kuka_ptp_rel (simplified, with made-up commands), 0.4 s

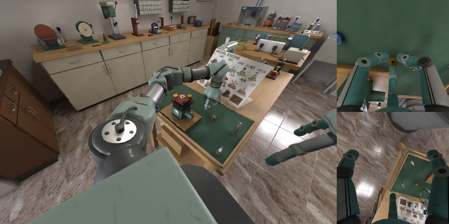R joints 111 14 -77 104 -110 127 140, 383 -3 292, 0 0 -100, 0 100 0, 142, tips 0 -82 147, 71 41 147, -71 41 147. L joints 77 51 -72 78 -139 118 -56, 559 391 64, 1 0 -100, 75 -67 1, 18, tips 0 17 146, 14 -8 146, -15 -9 147. Torso joints 281. Base. Head 59 45. Camera 69 72 539, 37 61 -70, 85 -52 0

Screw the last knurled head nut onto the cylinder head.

L: PTP_REL {A1 1.13, A2 3.36, A3 3.69, A4 3.95, A5 -3.00, A6 7.53, A7 25.25}
L: GRIP(3.4)
